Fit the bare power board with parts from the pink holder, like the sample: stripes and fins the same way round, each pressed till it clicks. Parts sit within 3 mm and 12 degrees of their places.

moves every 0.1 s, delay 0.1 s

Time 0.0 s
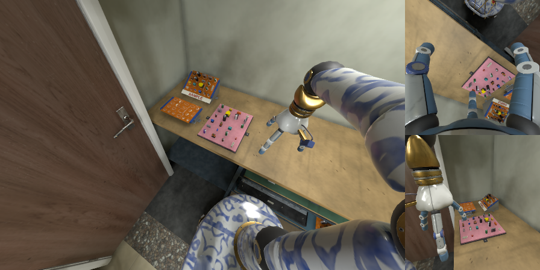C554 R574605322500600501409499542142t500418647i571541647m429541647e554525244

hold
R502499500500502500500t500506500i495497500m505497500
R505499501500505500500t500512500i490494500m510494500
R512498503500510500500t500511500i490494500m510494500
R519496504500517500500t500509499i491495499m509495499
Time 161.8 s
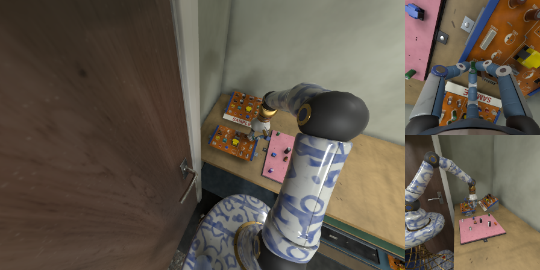C554 R574652359499600500410500544012t500487645i512508646m488508646e562544292

Rt500499499
R500500500
R500495500
R501489500
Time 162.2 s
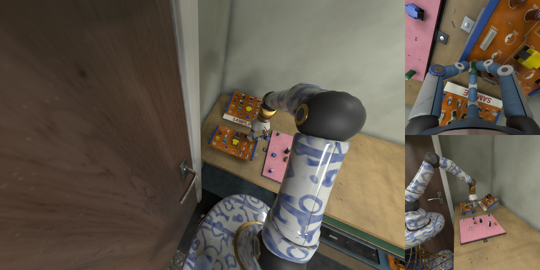C554 R574653359500600500410500544015t500485644i514508645m487509645e562543292

R502481501
R505475502t500501500i499500500
R517479505t500499501i501501501m498500501
R531486509t500497502i502501501m497501501
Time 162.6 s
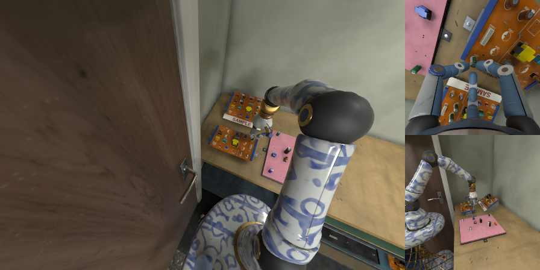C554 R575646359500600500410500544015t500485644i514508645m487509645e562542289

R545494514t500496502i503501501
R552498516m498501501
R557500517t500498501
R557501517501499500500m499500501
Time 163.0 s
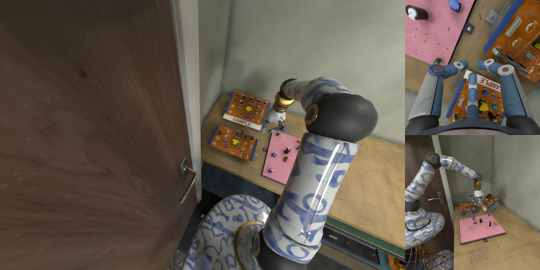C554 R594642365499600499410500543021t500482646i516509646m484510646e572548295

R549505515
R539510512
R526518508500500499500
R515523504
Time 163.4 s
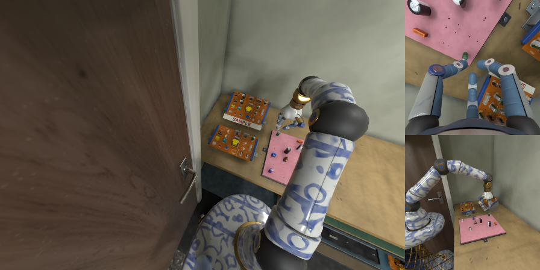C554 R612644371499600500409499542022t500481647i516509646m483510647e579557300

R505520502
R501512501
R500505500
hold
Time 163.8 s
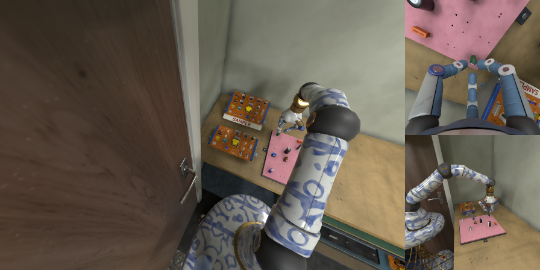C554 R616652372500600499409500542022t500481647i516509646m483510647e582562302

hold
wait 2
R499505499
R498511499
R498514499
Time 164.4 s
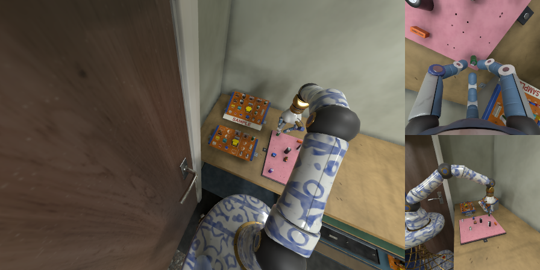C554 R616653372500600500409500542022t500481647i516509646m483510647e582562303

R499514500
R500510500
R500505500
hold
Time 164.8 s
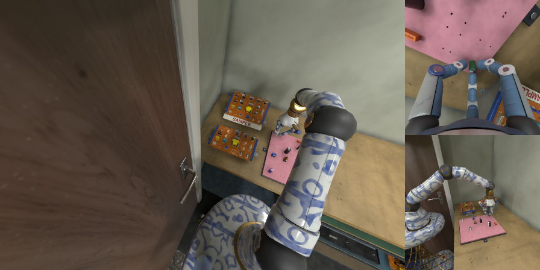C554 R615658371500600500409500542022t500481647i516509646m483510647e583563304

hold
R500500500
hold
Rt500503500i499499501m503499500
Rt500505500i497498501m504497500
Rt500505500i496498500m505497500
Rt500505500i495497500m505497500
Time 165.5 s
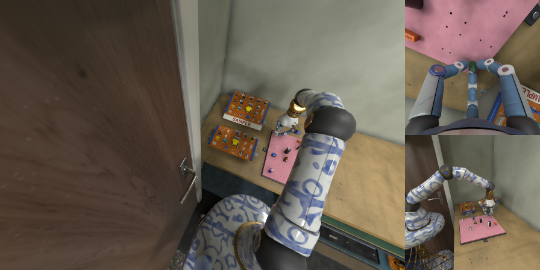C554 R615659371500600500409500542017t500484647i515508647m486508647e583564304

Rt500505500i495497500m505497500
Rt500502499i497499499m503498499
Rt500505497i493496496m507496496
Rt500508495i490494493m511494493
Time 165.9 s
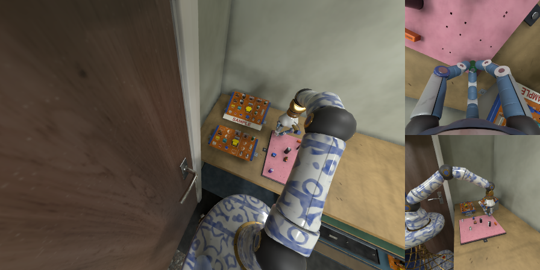C554 R615659372500600500409500542013t500486648i513507648m488507648e583564304

hold
R500495500
R499488499500501500500m509494495
R497477498500504500500t500507497
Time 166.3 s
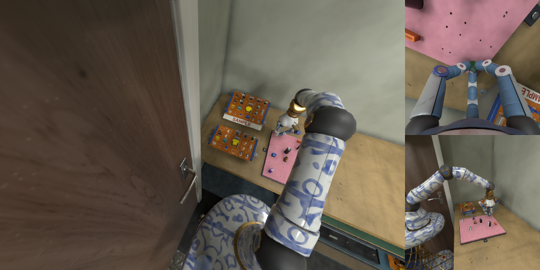C554 R615658371500600500409500542011t500487646i512507646m489507647e583563303

R492469497500510500500
R479466493500520500500
R465469489500531500500
R455477485500537500500
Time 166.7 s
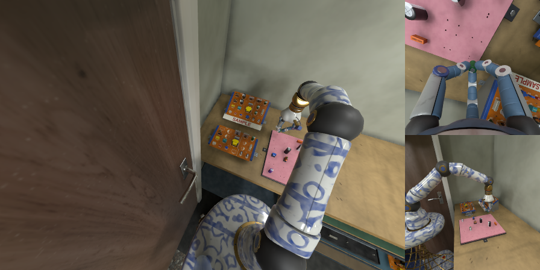C554 R611647370500600500417500556011t500487646i512507646m488506647e578556300

R452486484499540500500
R453493484499541500500e464479487
R453497485499542500500
R452500485499541500500
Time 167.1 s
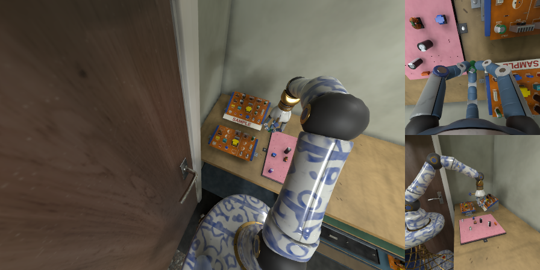C554 R592640364500600501460499591011t500487646i512507646m488506647e564545293

R452503484499541500500
R450507483500540500500
R451510484500536500500
R463516488499525500500
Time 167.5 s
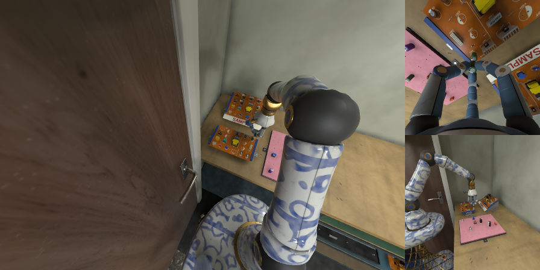C554 R572641357500600501517499598011t500487646i512507646m488506647e552539287

R478520492499515501500
R492517497500507501500
R500510499i491496495m510495494
R502505500
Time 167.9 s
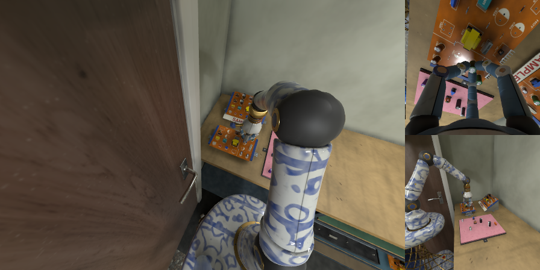C554 R561648353500600500542500591011t500487646i512507646m488506647e546539287

R502503500
hold
hold
hold
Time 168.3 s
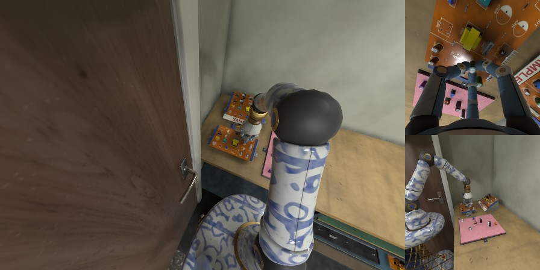C554 R561650353500600500542500591011t500487646i512507646m489507646e547540288

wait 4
R501500500
R502500499
hold
R501500499
R501502500
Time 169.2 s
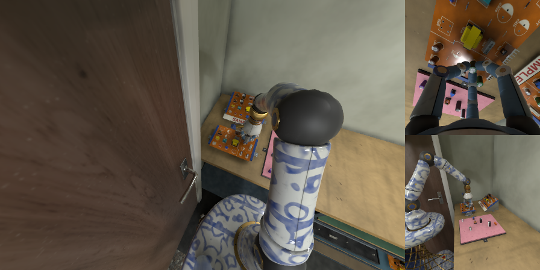C554 R562650353500600500542500591011t500487646i512507646m489507646e547540288

R502503500
R501503500i491495496m509494495
R500502500
hold
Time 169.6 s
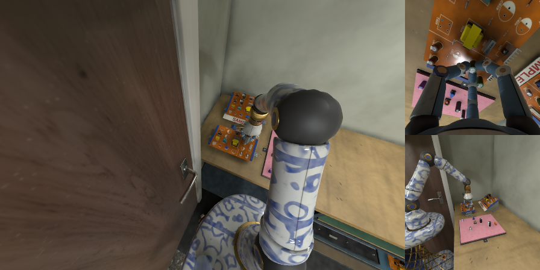C554 R562651353500600500542500591011t500487646i512507646m489507646e547540288

R500501500
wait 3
R500501500t500515492i482490489m518489488
R500502500t500525484i470483477m529482476
R500504500t500530479i465480468m535479467
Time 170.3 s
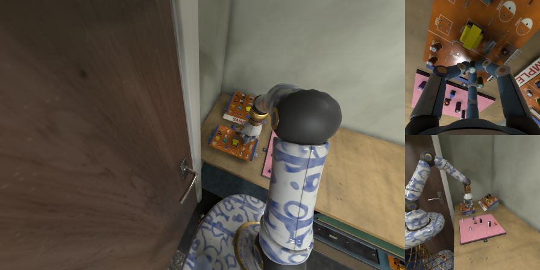C554 R562652353500600500542500591011t500487646i512507646m489507646e547540288

R500506500m535479467
R500507500
R501508500
hold
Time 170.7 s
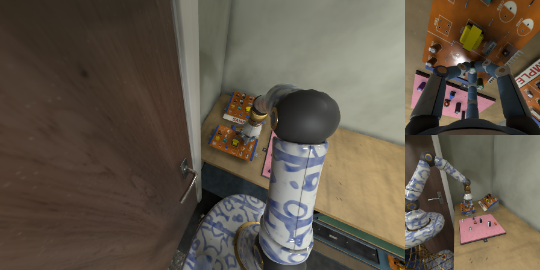C554 R562653353500600501542499591009t500489645i511506645m489506645e547541289

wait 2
R500504500t500515491i480489487m520488487
R501501500t500501500i499500500m501500500
R501500500t500499500i501500500m499500500
Rt500499500i501501500m499501500
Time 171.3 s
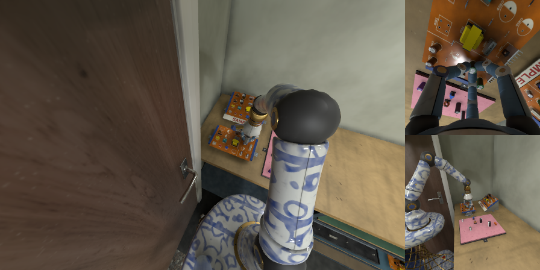C554 R562652353500600501542500591010t500487646i512507646m489506646e547541289

Rt500499499i501501499m499501499
Rt500498499m499501499
R500500500m498501500
R500495500t500495500i504502500m496502500
R500489500t500495501i504503501m495502501
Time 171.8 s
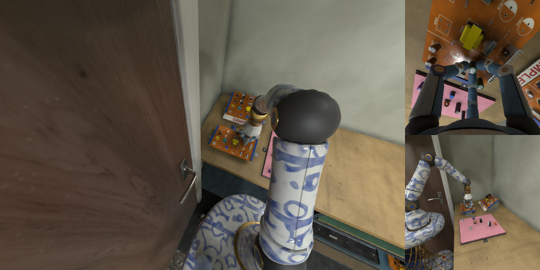C554 R562652353500600500542500591016t500484645i514508645m486508645e547540288

R502479499m496502501
R506470497t500498501i502501501
R516468493
R528471489
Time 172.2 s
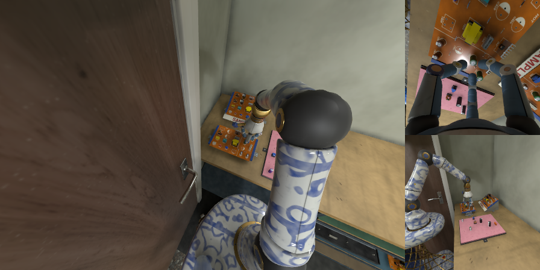C554 R564642352500600501542499591026t500479646i518511646m482510646e549537283

R542481483t500499500
R551492479
R554501478
R552507479
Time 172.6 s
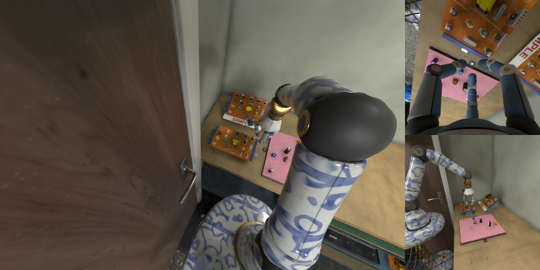C554 R582636345500600501542500591026t500479646i518511646m482510646e556534278

R541520483
R531531487
R518535492e508511518
R508531497
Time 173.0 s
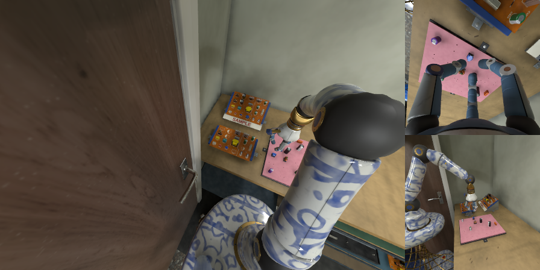C554 R597644339500600500542500591027t500478646i518511646m482510646e561536281

R502521499
R501513500
hold
R500501500
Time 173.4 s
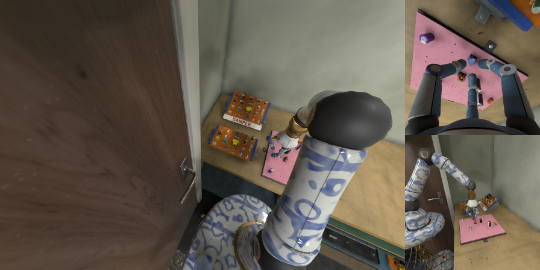C554 R600653338500600500542500591027t500478646i518511646m482510646e562539286

hold
hold
hold
R499505500
R499511500
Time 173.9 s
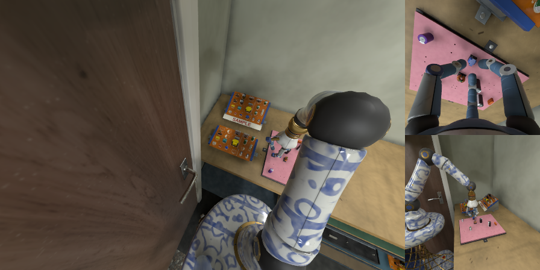C554 R600654338500600500542500591027t500478646i518511646m482510646e562540286

R499514500
R500513500
R500510500
R500505500
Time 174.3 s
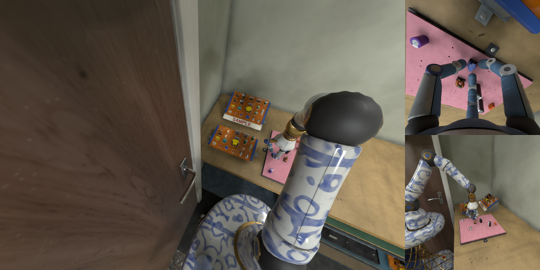C554 R600659338500600500542500591027t500478646i518511646m482510646e563541289

R500502500
hold
hold
hold
Rt500504500i496498500m504498500
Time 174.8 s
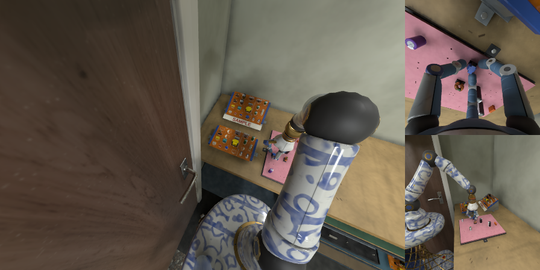C554 R600660338500600500542500591027t500478646i518511646m482510646e563542289

hold
Rt500504500i496498500m504498500
Rt500504500i496497500m504498500
Rt500504500i496498500m504498500
Rt500501500i499499500m501499500
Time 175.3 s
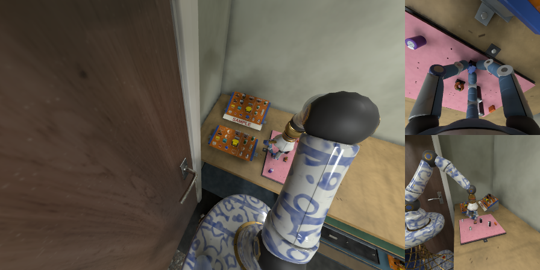C554 R600660338500600500542500591017t500483647i514508647m486508647e563542289

Rt500503498i495497497m505497497
Rt500507496i491495494m509495494
R500497500i490495494m510494494
R500492500i491495495m509495495
R497483500
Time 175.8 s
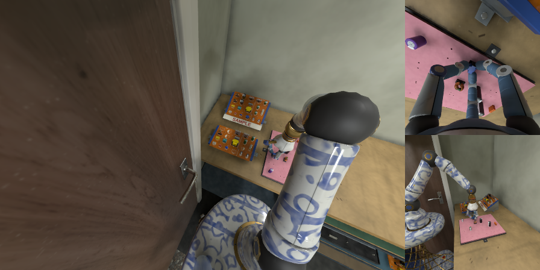C554 R600659338500600500542500591015t500484646i513508646m487508646e563541289

R493474500
R481470500
R465472502
R450478503
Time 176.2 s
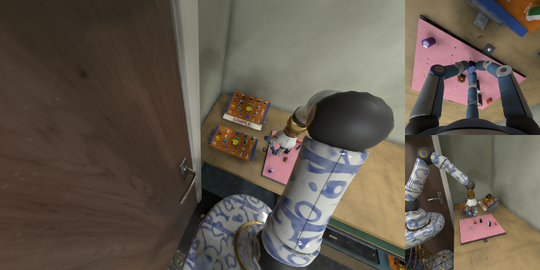C554 R594649338500600501542499591015t500484646i513508646m487508646e558536281

R441487503
R437494502
R436499503
R438502503
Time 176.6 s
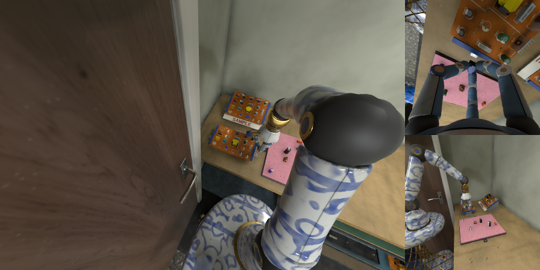C554 R569644339500600501542499591015t500484646i513508646m487508646e549533275

R443505503
R453509502
R467514501
R482514501e489506508
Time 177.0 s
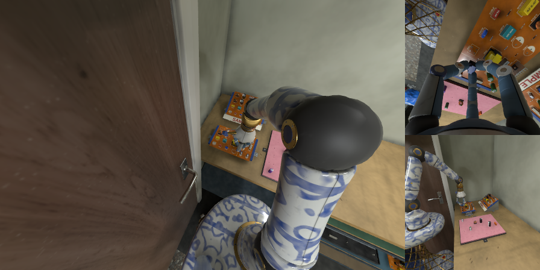C554 R549646340500600500543500590015t500484646i513508646m487508646e544533275

R496511501
R502507501
hold
R501501500
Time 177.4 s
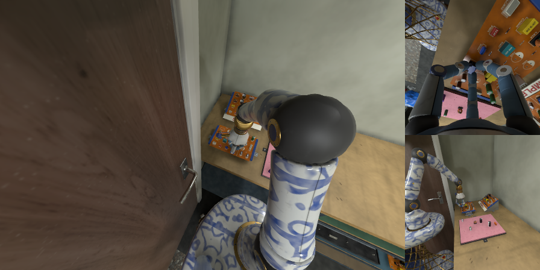C554 R545651341500600500543500590015t500484646i513507646m487508646e541535278

hold
hold
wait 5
R501500499
R502501499
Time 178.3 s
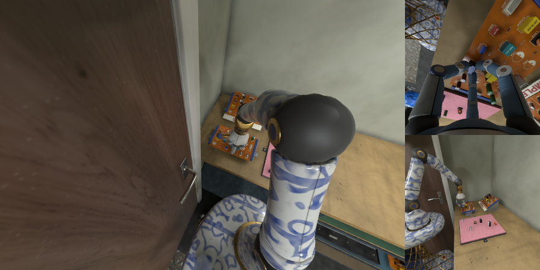C554 R545651340500600500542500591015t500484646i513507646m487508646e541535278

R502502500
R502503500
R501503500t500507497i492495496m508494496
R500502500
